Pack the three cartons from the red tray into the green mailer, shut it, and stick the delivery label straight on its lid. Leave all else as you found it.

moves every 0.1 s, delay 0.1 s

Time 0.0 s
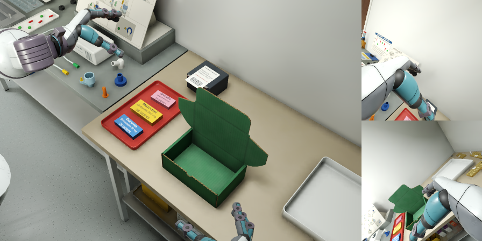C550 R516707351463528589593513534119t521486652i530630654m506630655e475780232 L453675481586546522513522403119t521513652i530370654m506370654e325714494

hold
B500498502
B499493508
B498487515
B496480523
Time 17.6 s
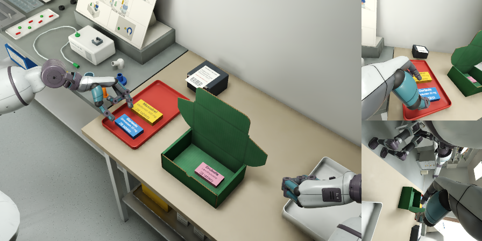C550 R575718382482564574403500476015t522533653i523583654m509554593e548727275 L447753476551569449429500430040t521484654i521400655m509446593e296732440

hold
L504510496
L509519492
L511523491
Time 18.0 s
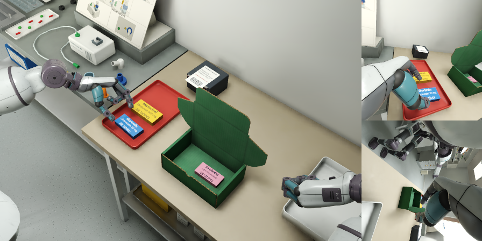C550 R574718382482564574403500476015t522533653i523583654m509554593e548727275 L448756475551570449429500430040t521484654i521400655m509446593e296734440

L510520492t500498500i500502500
L508518493t500497500i500503500
L506514494t501493499i501506499m500500497
L503508496t500498500i500502500m500500501e500500500
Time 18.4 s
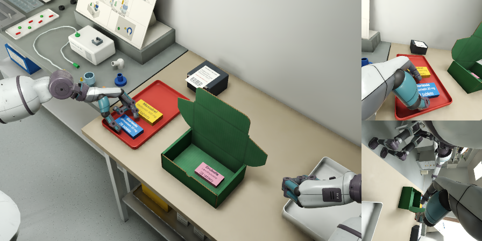C550 R574718382482564574403500476015t522533653i523583654m509554593e548727275 L452763472551569449429500430038t521482654i521402655m509446593e298738440

L501503499t500496500i500504500m500500501
Lt500497500i500504500
L500501500t500496500i500505500
Lt500496500i500504500
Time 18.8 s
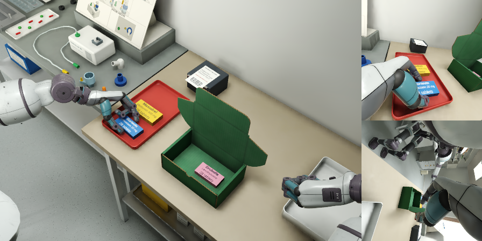C550 R574718382482564574403500476015t522533653i523583654m509554593e548727275 L453766471551570449429500430031t521477653i522407654m509446593e298738440

Lt500496500i501504500
Lt500499500i500501500
Lt500496499i500504499m500500498
Lt501493499i501508499m500501496
Lt501492499i501509499
L501498499t500491499i501509499m500500496
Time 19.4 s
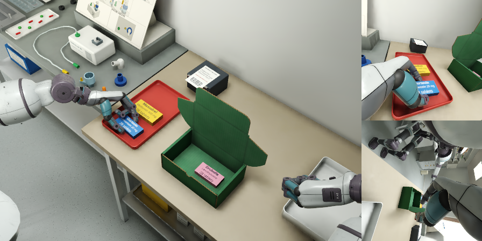C550 R574718382482564574403500476015t522533653i523583654m509554593e548727275 L453766471551570449429500430026t521475653i522410654m509446591e298738440

L501485499t500490499i501509499m500500496
L502472499m500500496
L509467495500499500500m500500496
L519469489
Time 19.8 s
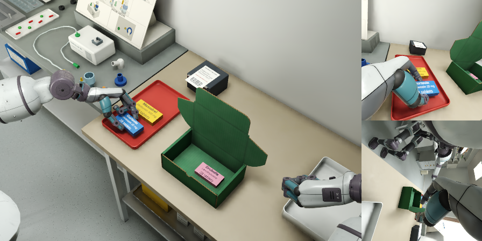C550 R574718382482564574403500476015t522533653i523583654m509554593e548727275 L453760471551569449429500430025t521474653i522411655m509446586e299736441

L530472482500498500500t501491498i501510498m500500496
L538475478500498500500
L542478474500498500500e538507513
L543481473500498500500m500499498e540506513
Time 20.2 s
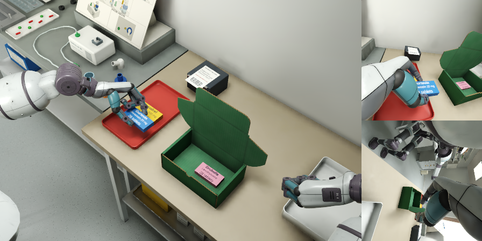C550 R574718382482564574403500476015t522533653i523583654m509554593e548727275 L467746462552569450431500428025t521474653i522411655m509446581e313738447

L543485471500498500500
L543490469
L543495467m500499499
L543500466
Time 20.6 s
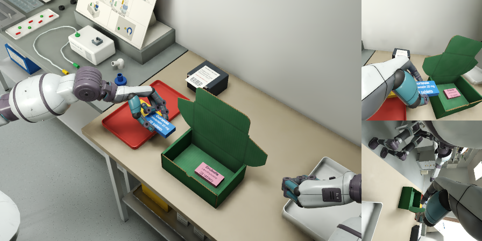C550 R574718382482564574403500476015t522533653i523583654m509554593e548727275 L484741451553570451432500426025t521474653i522411655m509445579e327742450

L543502465500499500500
L543502465e545511500
L543502464e547509498
L540502467e544510496
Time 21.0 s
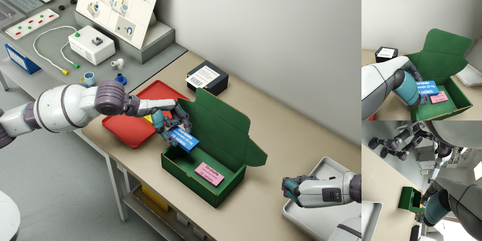C550 R574718382482564574403500476015t522533653i523583654m509554593e548727275 L502741436553570452433500426026t521474653i522411655m509445579e348748450

L525501479
hold
L499499500500500499500
L498500501
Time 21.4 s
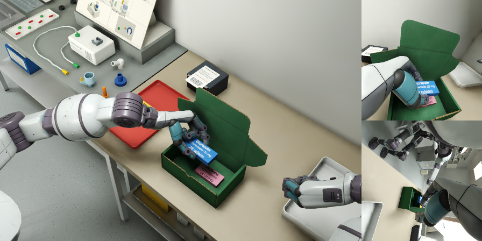C550 R575718382481564574403500476015t522533653i523583654m509554593e548727275 L514742426553570452433500426026t521474653i522411655m509445579e361750449

hold
hold
hold
L508511493
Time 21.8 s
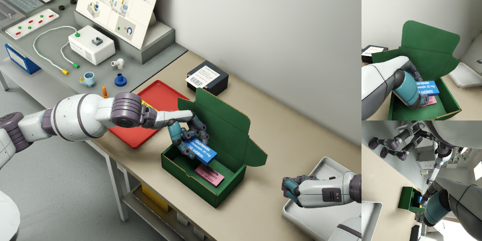C550 R574718382482564574403500476015t522533653i523583654m509554593e548727275 L513742426553569452433500426026t521474653i522411655m509445579e360750449

L516522486
L519529483
L516529486t502490499i501509499
L510529491e504513492
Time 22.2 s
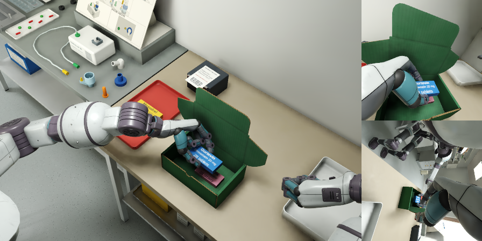C550 R574718382482564574403500476015t522533653i523583654m509554593e548727275 L518749422553569452433500426026t521474653i522411655m509445579e365755446

L505525495
L502520498
L501514499t501493499i501507499
L500507500t500498500i500502500
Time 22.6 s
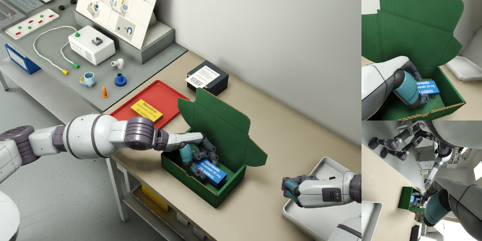C550 R574718382482564574403500476015t522533653i523583654m509554593e548727275 L521760419553569452433500426026t522474653i522411655m509445579e366761443

Lt500501500i500499500
hold
Lt500501500i500499500
hold
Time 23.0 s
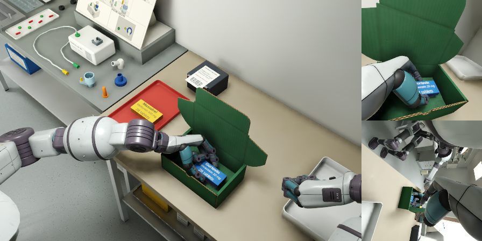C550 R574718382482564574403500476015t522533653i523583654m509554593e548727275 L521762419553569452433500426028t522476653i522409655m509445579e365761442

Lt500503500i499497500
Lt500506500i499493500m500501504
Li500495500m500502508
Lt500502500m500502509
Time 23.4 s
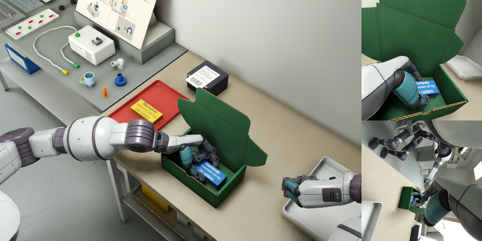C550 R574718382482564574403500476015t522533653i523583654m509554593e548727275 L521762419553569452433500426033t522478654i521406655m509445580e365761442

Lm500500508
Lm500499506
hold
Lm500499502
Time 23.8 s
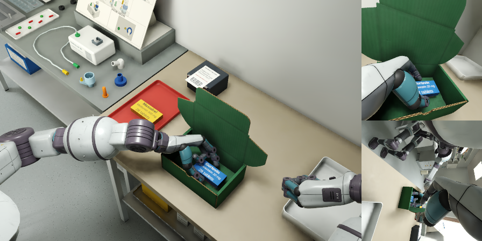C550 R574718382482564574403500476015t522533653i523583654m509554593e548727275 L521762419553569452433500426035t522481654i522403655m509446591e365761442

Lm500500501
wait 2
L498486502
L495471505
L489463510e495479513
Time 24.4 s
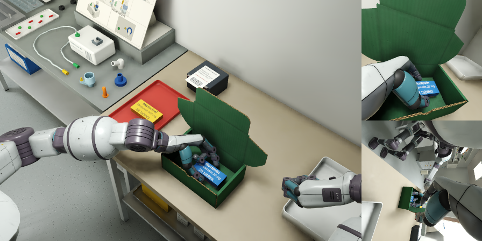C550 R574718382482564574403500476015t522533653i523583654m509554593e548727275 L521760419554569452433500426036t522481654i522403655m509446593e365761443

L482463516t500501500i500499500
L474469523t500505500i500496500
L468479528t500507500i500493500
L462489531
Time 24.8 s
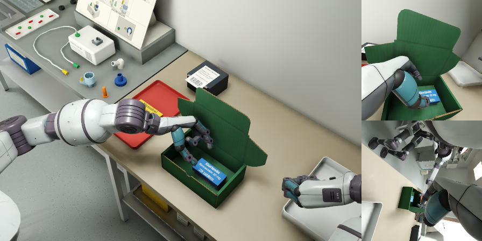C550 R574718382481564574403500476015t522533653i523583654m509554593e548727275 L512744427554570452433500426039t522483654i522401655m509446593e356751449

L459496533e454486505
L458499534e452485503
L459500534e454486500
L461501535e457487498
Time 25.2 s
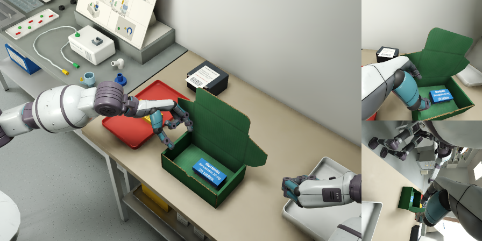C550 R574718382482564574403500476015t522533653i523583654m509554593e548727275 L497742440554569452433500426046t522487654i522396655m509446593e341746450

L463503536t500501500
L465506538
L468507540
L472510543499500499500
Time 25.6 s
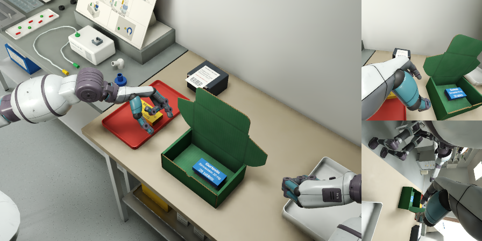C550 R574718382482564574403500476015t522533653i523583654m509554593e548727275 L479744458554569452433500426047t522488654i522396655m509446593e321741448

L475512545
L478514546e488496497
L479514547499500499500e492497498
L479515547
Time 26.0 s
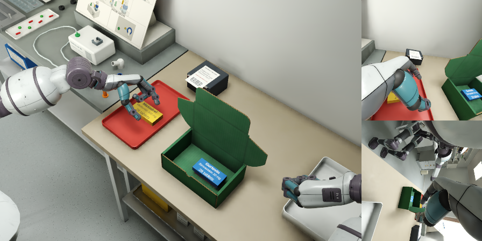C550 R574718382482564574403500476015t522533653i523583654m509554593e548727275 L470748475554568451433500426047t522488654i522396655m509446593e316740447

L480514543
L488508527
L496503509500500500500
hold
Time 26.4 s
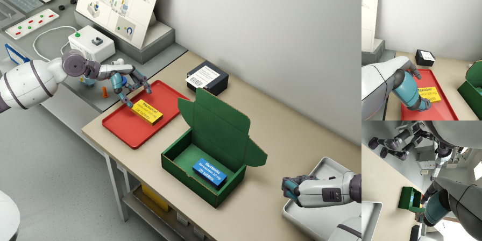C550 R574718382482564574403500476015t522533653i523583654m509554593e548727275 L462753493555567450433500426047t522488654i522396655m509446593e315741446

hold
L504510495
L508519492
L510522490
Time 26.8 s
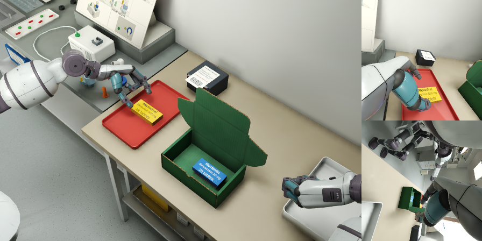C550 R574718382482564574403500476015t522533653i523583654m509554593e548727275 L462754492555567450433500426047t522488654i522396655m509446593e315741446

L510519492t500499500
L509516492t499500500i500498500
L507513494t500496500i500502500m500500499
L503508497t500499500i500500499m500500501
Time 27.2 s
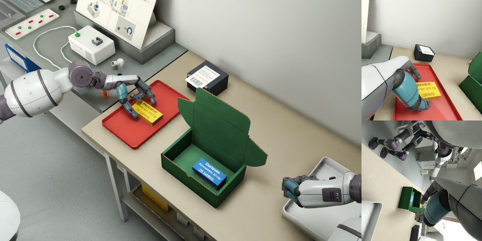C550 R574718382482564574403500476015t522533653i523583654m509554593e548727275 L467764487555567450433500426047t522488653i522396655m509446592e317746445

L501504499t500496500i500502500m500500501
L500501500t500496500i500504500
Li500505500
Lt500496500
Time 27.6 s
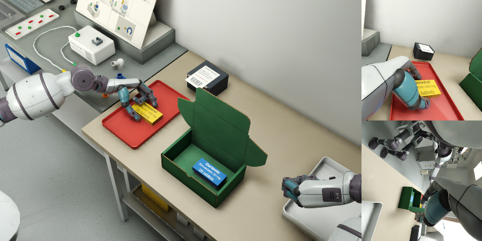C550 R574718382482564574403500476015t522533653i523583654m509554593e548727275 L468765487555567450433500426041t522484654i522399655m509446593e317746445

Lt500496500i500505500
Li500505500
Lt500497500i500505500
Lt499496500i500505500
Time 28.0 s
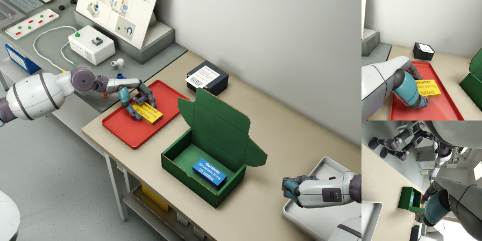C550 R574718382482564574403500476015t522533653i523583654m509554593e548727275 L467765487555567450433500426034t522480654i522404655m509446593e317746445

Lt500498500i500502500m500500499
L500498500t500495499i500505499m500500497
L500487499t501491499i501509499m500501496
L500474498m500500496e499488505
L502469492t501490499i501510499m500500496e498486505
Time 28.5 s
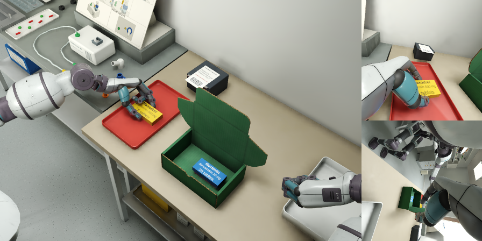C550 R574718382482564574403500476015t522533653i523583654m509554593e548727275 L468763487555567450433500426032t521479653i521407655m509446591e317746445

L506472483i501510499m500500496e499489504
L510476471t501490499m500500496
L513478462m500500496
L515479458
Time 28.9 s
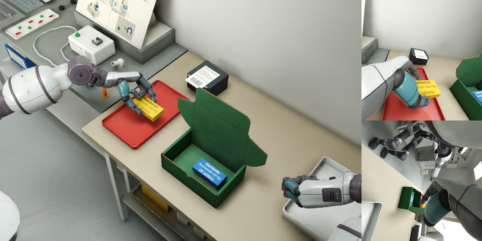C550 R574718382482564574403500476015t522533653i523583654m509554593e548727275 L470750478555567450433500426031t521478653i522407655m509446585e317740447

L516480457m500500496
L520483458
L524487460
L528492462m500499498e524505505
